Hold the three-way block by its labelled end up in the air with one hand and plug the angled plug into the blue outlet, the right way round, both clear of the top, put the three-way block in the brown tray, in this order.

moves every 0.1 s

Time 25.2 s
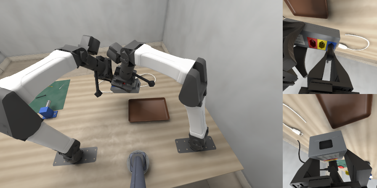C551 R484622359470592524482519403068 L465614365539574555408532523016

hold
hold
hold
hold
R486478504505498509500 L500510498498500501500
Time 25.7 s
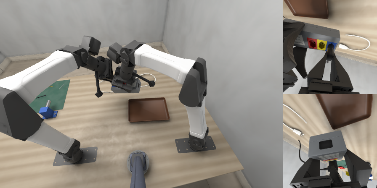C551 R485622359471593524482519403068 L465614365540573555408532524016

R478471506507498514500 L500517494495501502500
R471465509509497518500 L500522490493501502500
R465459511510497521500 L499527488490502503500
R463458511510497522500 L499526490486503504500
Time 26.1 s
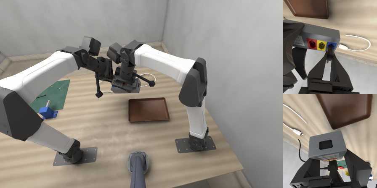C551 R484622359470593524483519403068 L465615365541573555409532524016

L500524492484504505500
L500524489488502504500
L500526485495499502500
R464457511512495521500 L499528483499498501500
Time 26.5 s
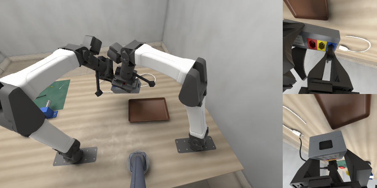C551 R484622359470593523481517403068 L466615365541575553409533525016

L498530482498498502500
R463457511 L498528486492500504500
L499526489486504506500
L500524492483505508500
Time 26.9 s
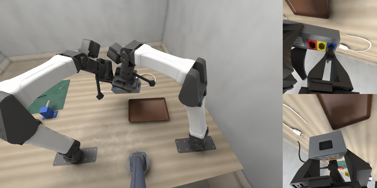C551 R484622359471593523484519403068 L466616365541572556409534524016

L499522493483505507500
L498523489488503505500
L498525485494500503500
L497527482499498502500
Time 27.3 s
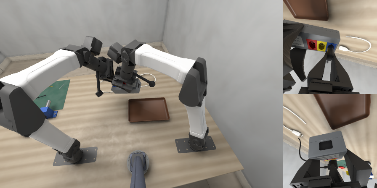C551 R484622359470593522481517403068 L466616365541575552409533525016

L497529481499497502500
L498528485493500504500
L499526490486504506500
L500523494483506508500
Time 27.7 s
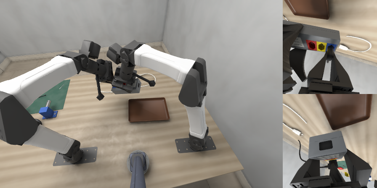C551 R484622358471593523484519403068 L466617364541572556409534524016

L499521494483505508500
L499521490489502505500
L498524485495499502500
L498527482498498501500
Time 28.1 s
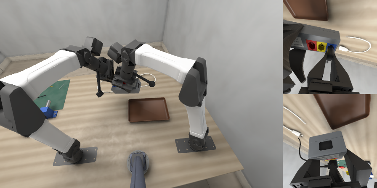C551 R484622359469593522481517403068 L466617365541575553409533524016

L498528482499498502500
L498527486493501504500
L499525490487504506500
L499522493483506508500
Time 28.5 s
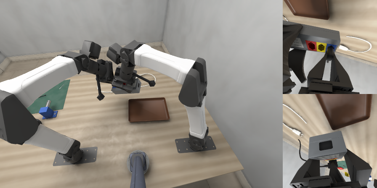C551 R484622358471593523484519403068 L466617364541572556409534524016

L498520494483505508500
L498521490489502505500
L498523485495499502500
L497525482499498501500
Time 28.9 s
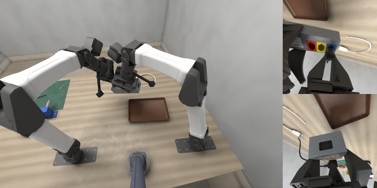C551 R484622359469593522481517403068 L466617366541575551409533525016

L498527482499498502500
L499526485493501504500
L499524490488504506500
L499523491487504507500
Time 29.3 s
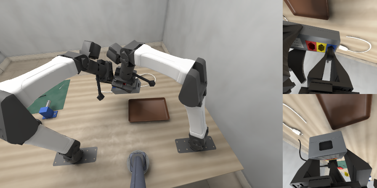C551 R484622358471593523484519403068 L466617364541572556409534523016

L498523490489503506500
hold
hold
R467461511510498520500 L498520490492502504500
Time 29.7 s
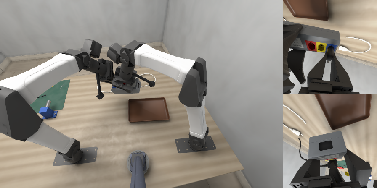C551 R484622358470593523483518403068 L466617365541573554409534524016

R472466510509498517500 L499516492494501503500
R479474508507499513500 L499511495496501502500
R485481507505499509500 L499506498498501501511
R490486505503500506500 L499502499500500500500
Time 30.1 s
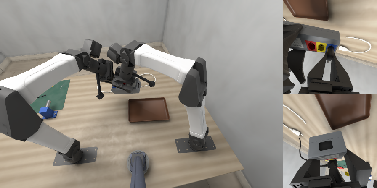C551 R485622358471593523483518403068 L466617365541573555409534524020

R493490504502500504500 L500499500501500500510
R494494503 L500497500
R494496502 L498493499
R494496503502499504500 L494484497500500499500
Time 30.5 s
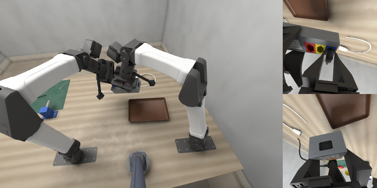C551 R485621359471593523483518403068 L466617365541573555409533524030

R494497504501497506500 L489474496499500497508
R494497504501493510500 L486473495498500493500
R495494505502490515500 L487479493496500489508
R495489507503488519500 L488486491493500487500
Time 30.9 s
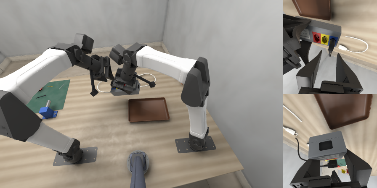C551 R484625359463591517489514402068 L461610363546572551412542521046

R493486508503487521500 L489488490493500486508
R491486508503486521500 L490489490494499486500
R490487507503486521500 L492491490494498486507
R490487506503486520500 L493494487494497485500
